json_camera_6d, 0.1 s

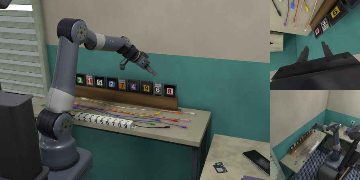R 87 -95 1631, 66 53 53, -40 -34 85, 46. Base. Camera 1639, -2 -92 -38
{"arm": {"position": [0.087, -0.095, 1.631], "rotation": [-0.633, 0.774, 0.009, -0.402, -0.339, 0.850], "gripper": 0.046}, "base": [0.000, 0.000, 0.000]}

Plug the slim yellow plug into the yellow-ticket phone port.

{"arm": {"position": [0.087, -0.073, 1.640], "rotation": [-0.633, 0.774, 0.009, -0.402, -0.339, 0.850], "gripper": 0.046}, "base": [0.000, 0.000, 0.000]}
